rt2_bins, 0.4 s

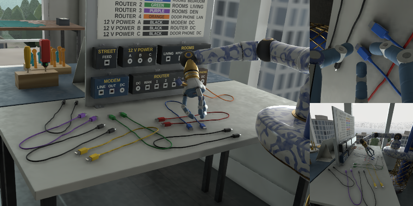R 374 264 850, -69 14 -71, 70 -11 -71, 29, tips 0 -22 147, 20 11 147, -19 11 146. Base. Camera -709 979 1315, 85 -41 -32, -41 -91 7

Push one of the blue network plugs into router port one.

0 117 117 110 128 128 129 203 128 128 128 128 128 128 128 128 128 128 128 128
